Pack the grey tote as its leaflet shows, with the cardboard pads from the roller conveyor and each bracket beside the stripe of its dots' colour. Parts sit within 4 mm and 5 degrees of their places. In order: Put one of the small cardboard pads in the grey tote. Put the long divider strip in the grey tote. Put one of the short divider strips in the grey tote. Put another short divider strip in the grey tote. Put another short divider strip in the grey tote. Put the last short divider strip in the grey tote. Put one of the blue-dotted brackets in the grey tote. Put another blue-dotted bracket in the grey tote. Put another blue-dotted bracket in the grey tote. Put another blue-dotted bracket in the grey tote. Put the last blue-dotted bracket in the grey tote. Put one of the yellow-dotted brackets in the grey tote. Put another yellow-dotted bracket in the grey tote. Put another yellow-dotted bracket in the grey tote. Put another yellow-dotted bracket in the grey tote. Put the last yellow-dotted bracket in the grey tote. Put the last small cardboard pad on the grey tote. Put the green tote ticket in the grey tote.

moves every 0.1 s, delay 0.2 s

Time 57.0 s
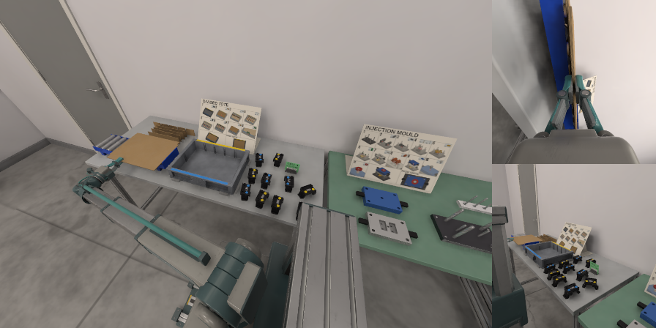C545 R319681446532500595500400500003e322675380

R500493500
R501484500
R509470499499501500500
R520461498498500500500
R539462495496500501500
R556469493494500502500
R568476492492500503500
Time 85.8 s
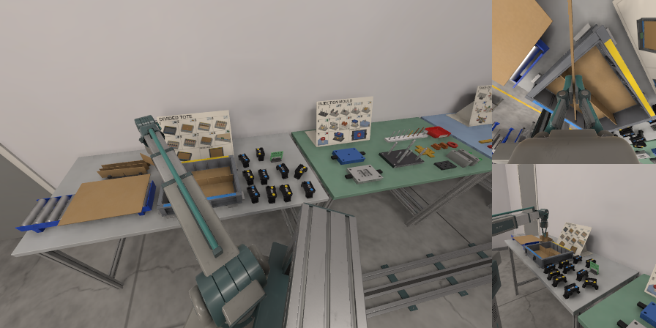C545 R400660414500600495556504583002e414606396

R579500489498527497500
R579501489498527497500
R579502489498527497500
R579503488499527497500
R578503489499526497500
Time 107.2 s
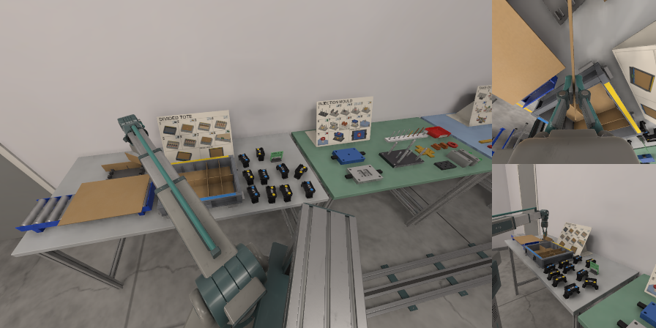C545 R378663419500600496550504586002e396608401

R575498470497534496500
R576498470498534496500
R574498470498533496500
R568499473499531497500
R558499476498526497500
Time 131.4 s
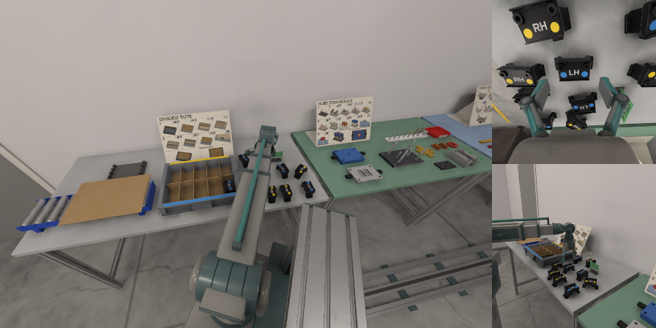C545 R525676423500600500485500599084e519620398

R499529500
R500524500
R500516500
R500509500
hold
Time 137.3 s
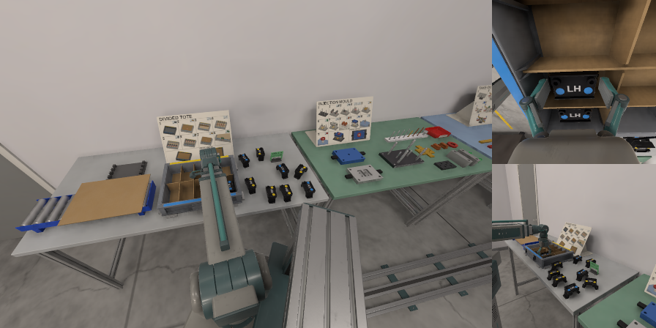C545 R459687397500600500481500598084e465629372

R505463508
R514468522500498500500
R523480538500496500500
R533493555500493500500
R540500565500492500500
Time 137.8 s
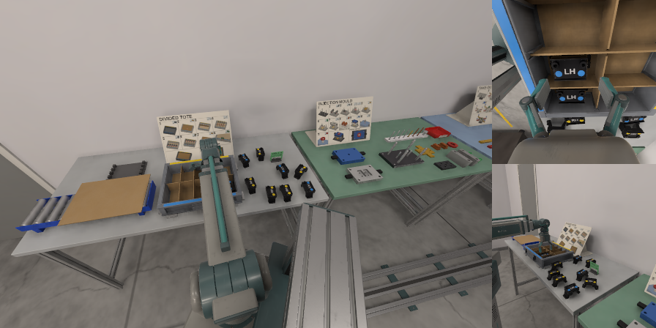C545 R462674401500600500480500598084e467620375

R543502570500491499500
R544503572500491499500
R544503572500491499500
R544503572500492500500
R542502567500492500500
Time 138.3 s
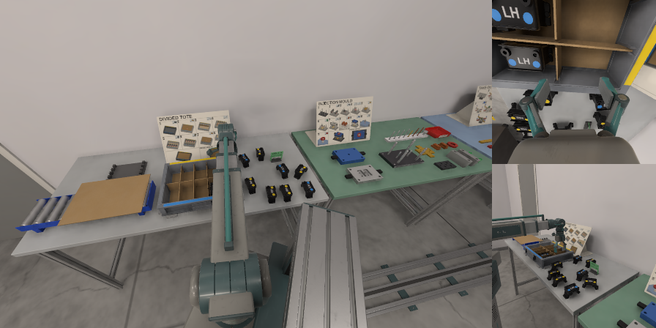C545 R481674431500600500467500594084e482618406

R538502561501493500500
R529501546501494499500
R520501532
R510500516
R504500507500499500500
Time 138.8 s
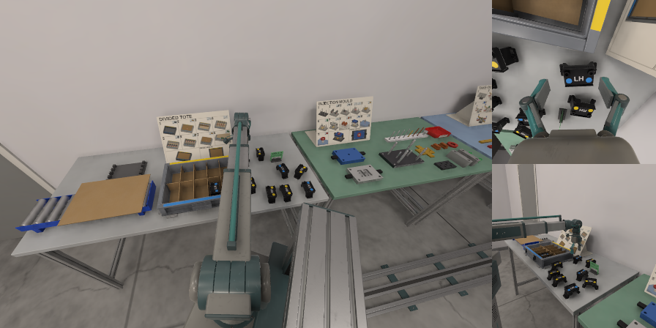C545 R496675455500600500458500591084e495619430

hold
hold
hold
R500504500
R500509500
R500517500
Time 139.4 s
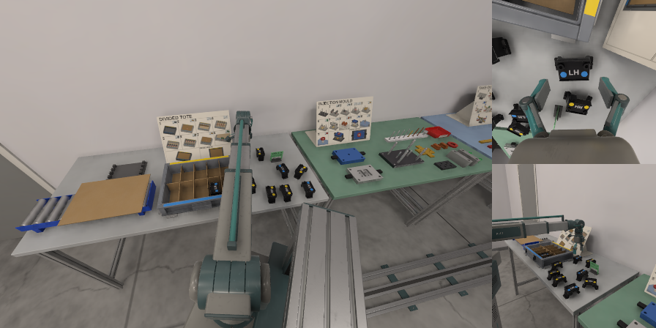C545 R497675457500600500457500590084e496619432

R500524500
R500528499
R500529499
R501524500
R501517500
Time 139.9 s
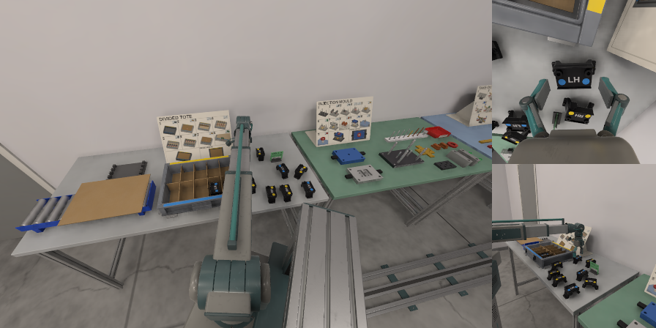C545 R497685456500600500457500590084e496627432

hold
R500504500
hold
R500500500501500500474
hold
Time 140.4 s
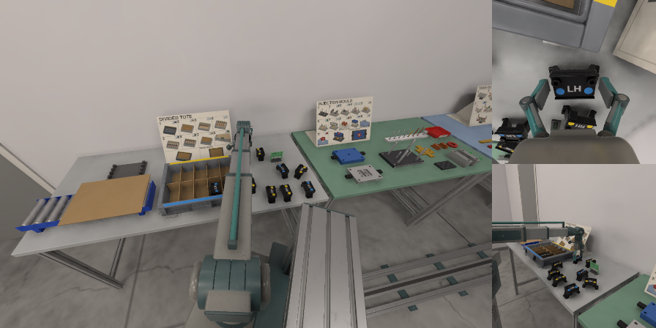C545 R497689456500600500457500590084e496631432

hold
hold
hold
hold
hold
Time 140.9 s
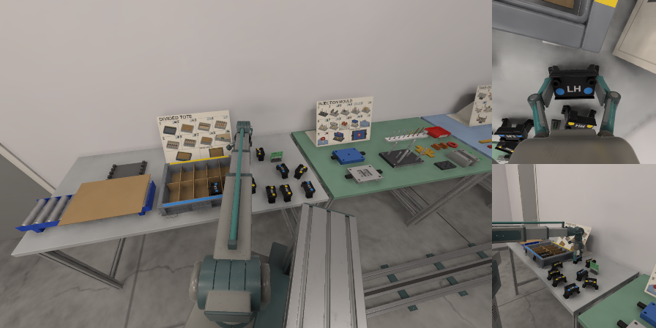C545 R497689456500600501457500590069e496631431

hold
R500493500
R500484500
R500467500
R499455499
R496449496500501500500
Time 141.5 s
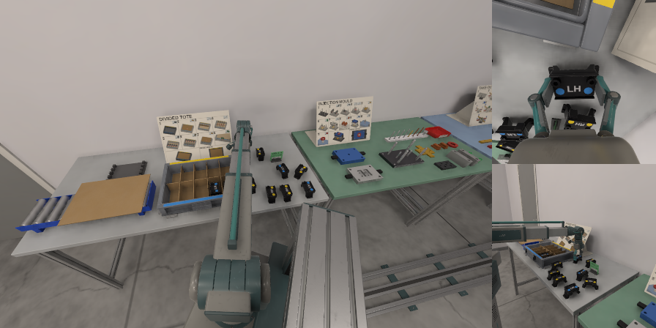C545 R497686456500600501457500590069e496627431

R492454491
R490467488499502500500
R487479485
R481489478499502500500
R473493469500503500500
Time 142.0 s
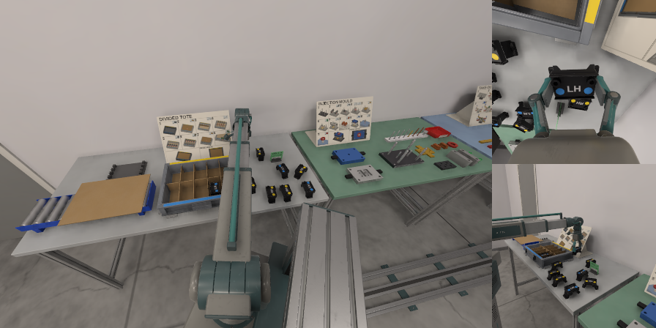C545 R495668454500600500458500591069e493613428

R463496456500505500500
R454499447500506500500
R449502441500507500500
R447503439500507500500
R448503439500507501500
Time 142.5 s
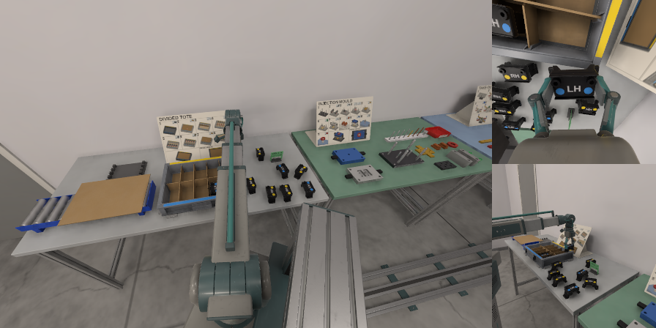C545 R480666438501600500464500593069e479611410

R448502439500507501500
R448502439500507501500
R448502439499507500500
R451502443499506500500
R456502449499506501500
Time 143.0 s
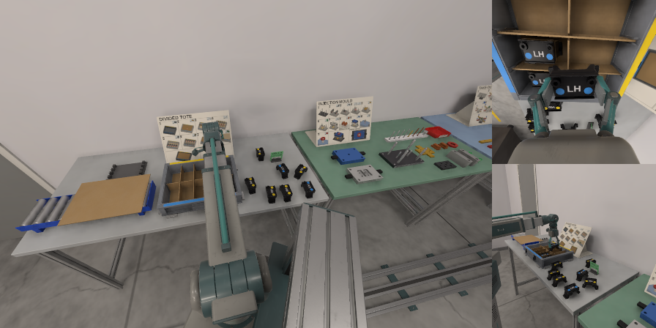C545 R458667412501600501474499597069e461613385

R467501462500504501500
R478500474500503501500
R489500487
R495500495
hold
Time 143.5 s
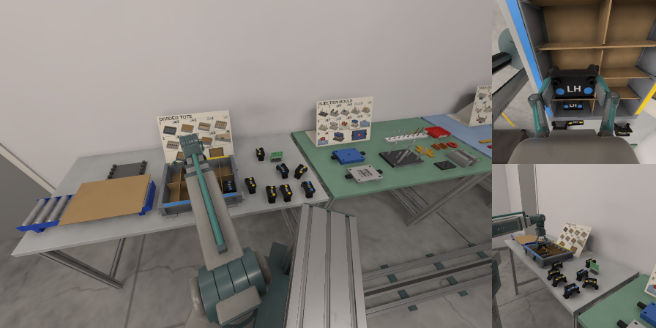C545 R442667394501600501481499598069e451613370

hold
hold
R500504500
R500511500
R500522500
R500531500
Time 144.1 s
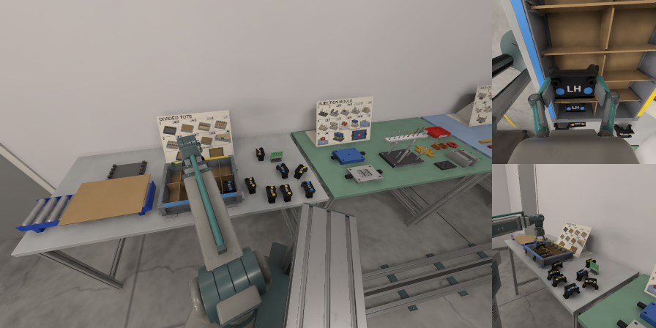C545 R442668393500600500481500598069e451614370

R500537500
R500537500
R500530500
R500521500
R500512500
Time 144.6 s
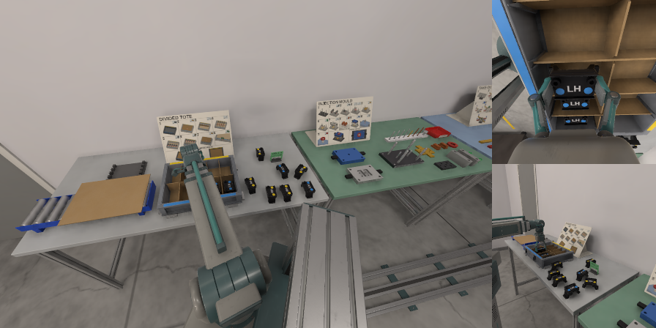C545 R442682393500600500481500598069e451626370

R500507500500501500515
hold
hold
R500500500
hold
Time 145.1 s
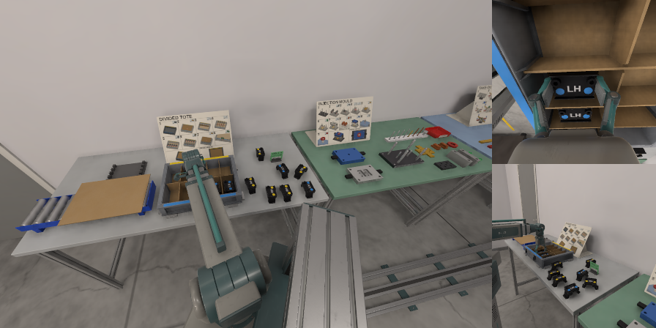C545 R442687393500600500482500598074e451629370

hold
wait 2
R500493500
R501484500
R504470501
R510462502
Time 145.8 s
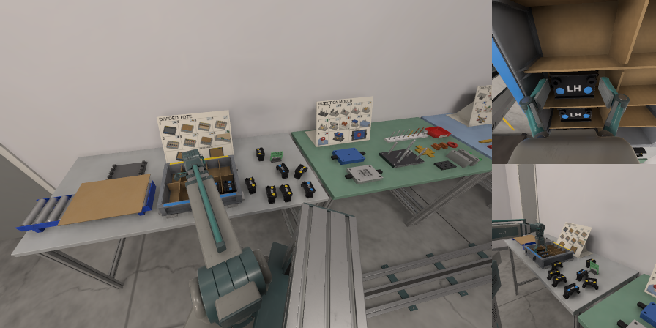C545 R442685393500600500482500598084e451627370

R526467504
R544479507
R562492510
R574498512
R580501512500501500500
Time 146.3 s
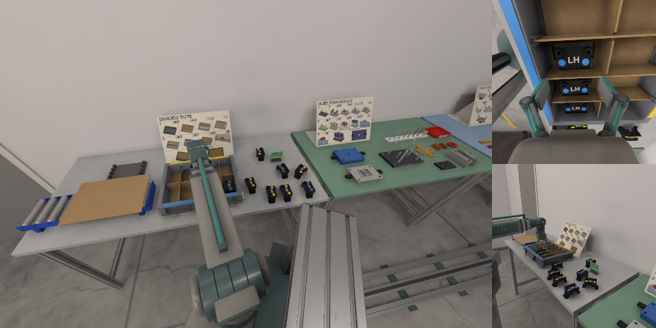C545 R454673395500600500482500598084e462618371

R583501512
R584502512500501499500
R584502511500501499500
R584502510
R584502508500501499500
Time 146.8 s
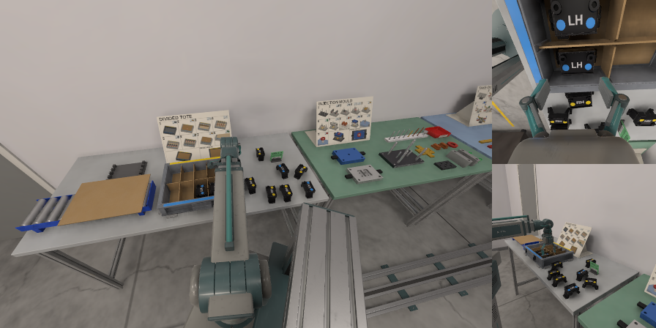C545 R489674400499600500483500599084e489618375

R585501506500501499500
R585501504
R585501502500501499500
R584502501500501499500
R585502499
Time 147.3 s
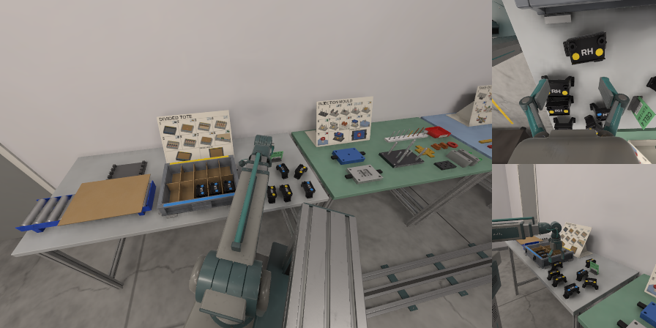C545 R525674402499600500484500599084e518619378

R585502498500501499500
R585502497500501499500
R584501496
R579501496500501499500
R572501497
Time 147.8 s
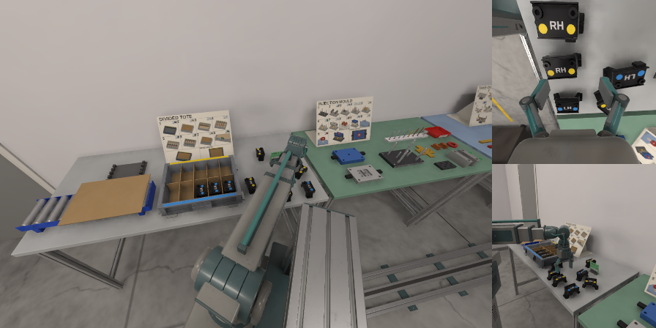C545 R560675401499600500486500599084e548619379

R556501498
R538501499
R520500499
hold
R502500500500501499500
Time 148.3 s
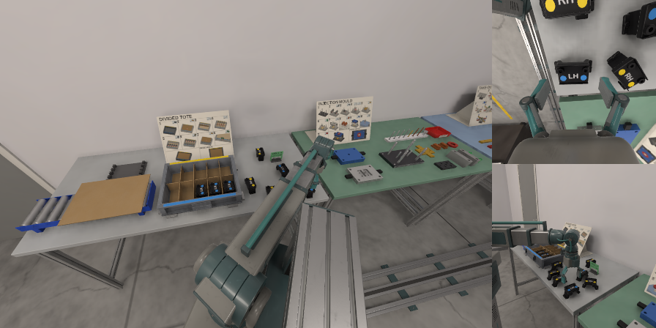C545 R582675399499600500486500599084e567619379

hold
hold
R500504500
R500508500
R500517500
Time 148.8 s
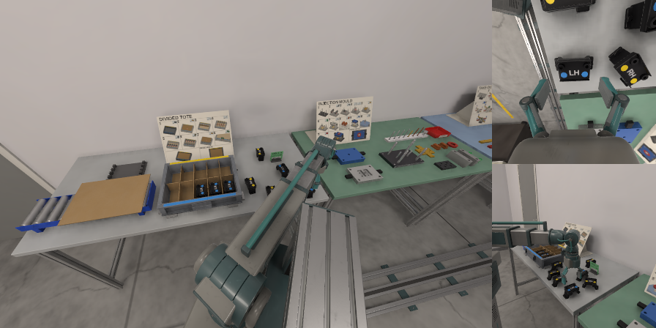C545 R583675399500600500487500599084e568619379

R500524500
R500529500
R501528501
R501523500
R501516500
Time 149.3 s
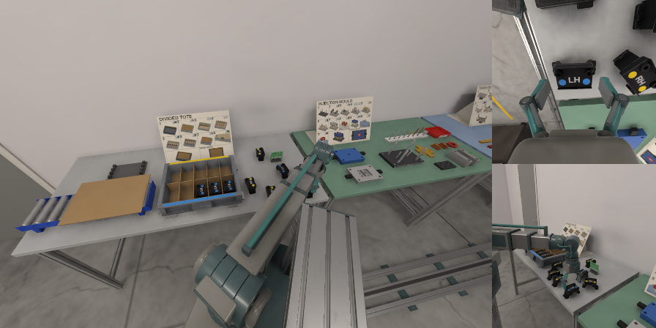C545 R583685399500600500487500599084e568627380

R500509500
hold
hold
R500500500500500500474
hold
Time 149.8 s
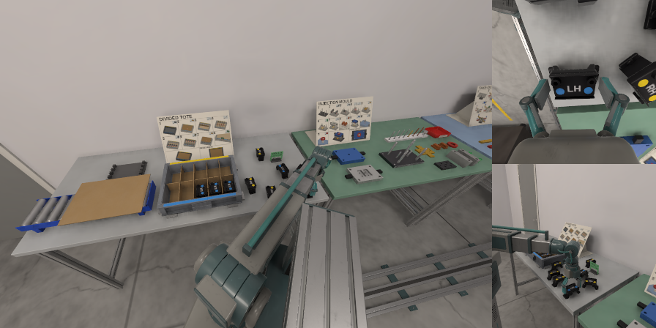C545 R583689399500600500487500599084e568631380

hold
hold
hold
hold
hold
hold
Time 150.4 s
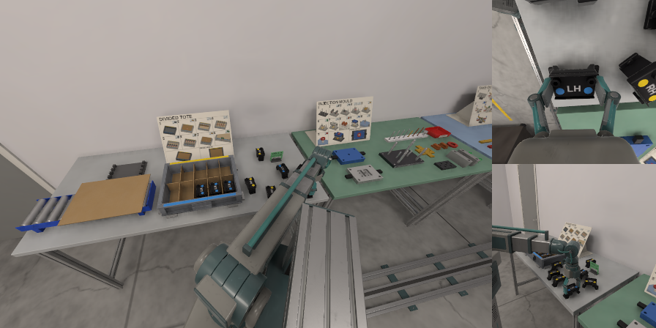C545 R583689399500600500487500599069e568631380

hold
hold
R500493500
R500484500
R500466500
R498454500
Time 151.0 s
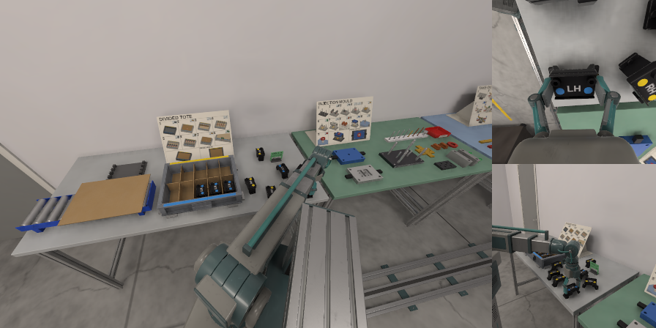C545 R583687399500600500487500599069e568629380

R490451500
R477458501
R457473501
R439485501
R426493501500499500500
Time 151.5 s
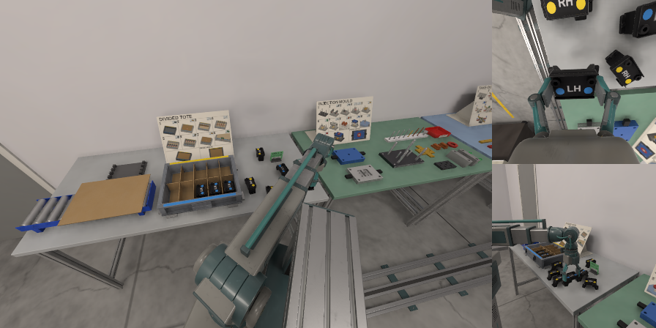C545 R579671400500600500487500599069e565617380

R420495502
R418495502
R418495502500499501500
R417496501
R417496500500499501500
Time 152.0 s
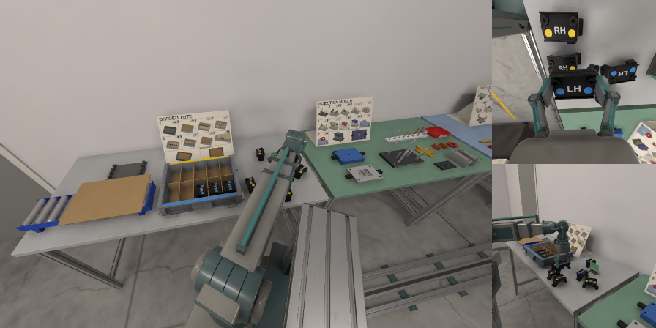C545 R547667401501600500486500599069e539613378

R417497499500499501500
R418497497
R418499496500499501500
R418499495500499501500
R417500494
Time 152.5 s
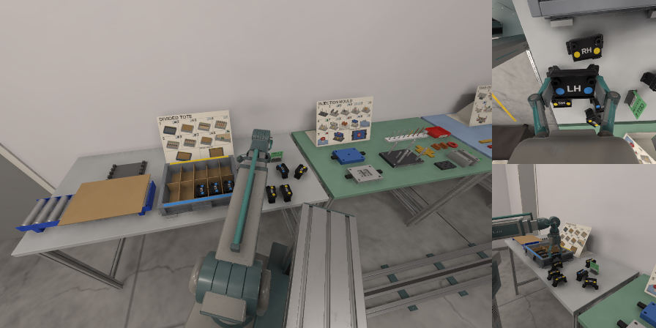C545 R512666401501600500485500599069e510612377

R417500493500499501500
R417501491
R418501490500499501500
R418502489500499501500
R418503488
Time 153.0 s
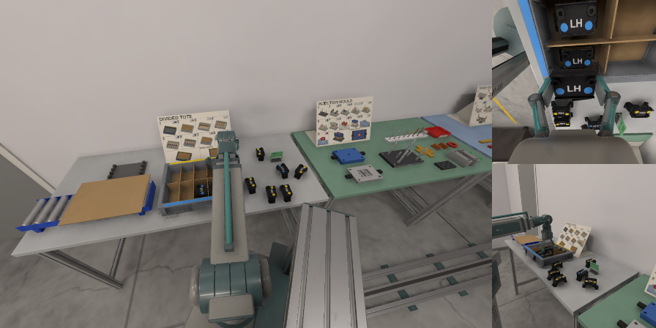C545 R474666397501600500483500599069e476612373

R418503488500499501500
R419503488
R423503488
R431503489500499501500
R447502492
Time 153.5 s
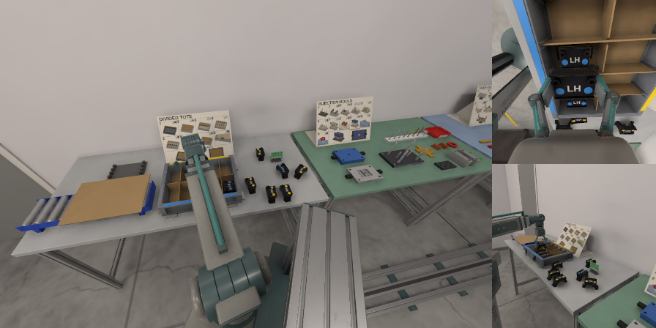C545 R439667392501600500482500598069e449613370

R463501495
R480500498
hold
hold
hold
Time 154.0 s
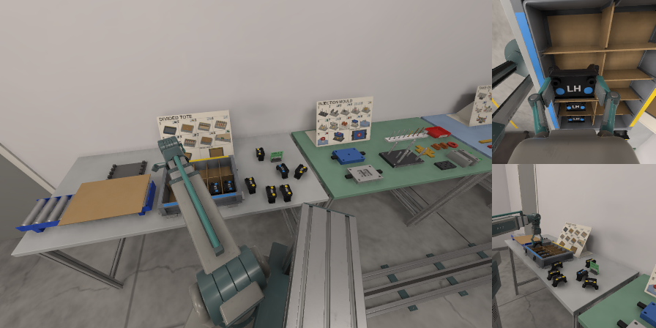C545 R424667390501600500481500598069e436613368

R500505501
R500511500
R500522500
R500531500
R500537500
R500538500
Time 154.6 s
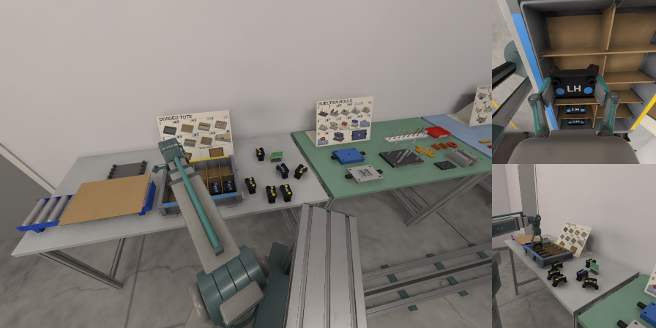C545 R424672390500600500481500598069e436618369

R501530500
R501522500500500501500
R500512500
R500507500500500500515
hold
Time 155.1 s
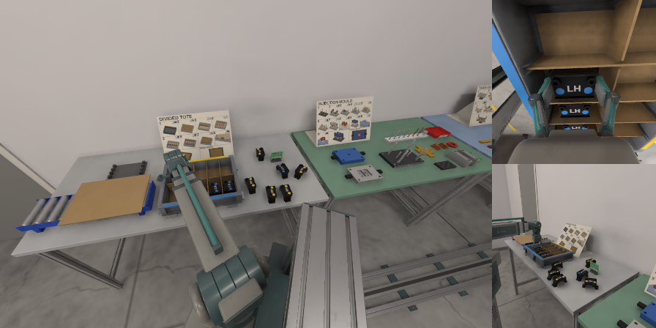C545 R424685390500600500481500598069e437628369

hold
hold
hold
hold
hold
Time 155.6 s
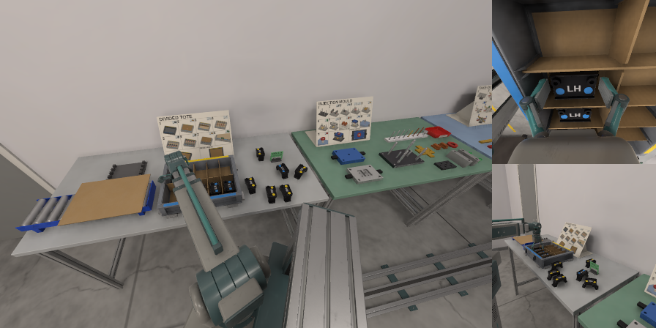C545 R424687390500600500481500598084e437629369

hold
R500493500
R500485500
R502471501
R508463502
R522467507
R538479513500499500500
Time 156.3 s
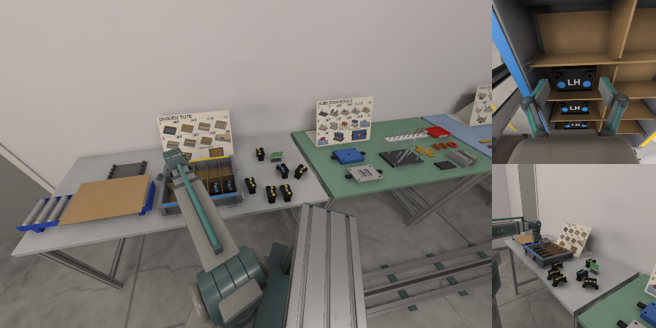C545 R425679390500600500481500598084e437622369

R556491520500498500500
R568498524
R575501525500498500500
R577502526500498500500
R577502526500497500500
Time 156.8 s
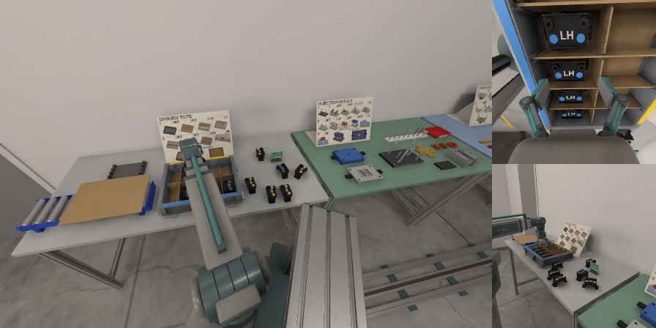C545 R447673398500600500479500598084e456618374

R578502527
R578502527500498499500
R578502527500498499500
R578502527500498499500
R578501527500497499500
